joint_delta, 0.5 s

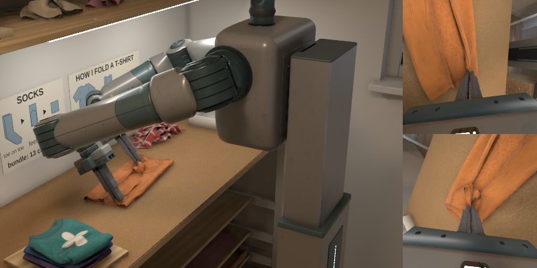R joints 76 14 -108 58 -85 94 -84, 616 -196 33, -41 -29 -87, 68 54 -50, 4. L joints 67 17 -94 74 -80 88 -27, 511 52 22, -53 -7 -85, -84 -12 53, 4. Torso joints 797. Base. Camera -535 1322 892, 47 -80 -37, -87 -50 -1

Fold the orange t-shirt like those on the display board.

R500500500499500501500506 L500499500498501501499506 B500500500
